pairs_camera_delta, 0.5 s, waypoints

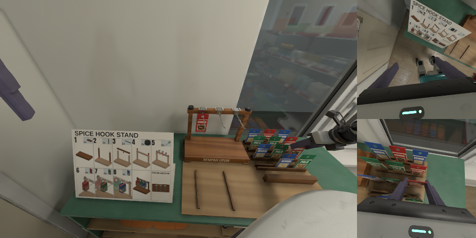R 608 136 634, 2 42 91, 100 3 -4, 58. L -303 7 171, 0 81 59, 87 -29 41, 128. Base. Head -30 36. Camera 1385, 0 -81 -59

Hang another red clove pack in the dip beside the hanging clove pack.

R: position x=-3 y=-84 z=-61 rotation rx=-0.1 ry=+0.0 rz=+0.0 grip=-4 | L: position x=+0 y=+0 z=+0 | base forward=+0 left=+0 turn_left=+0.0 | head pan=+0.1 tilt=+0.0
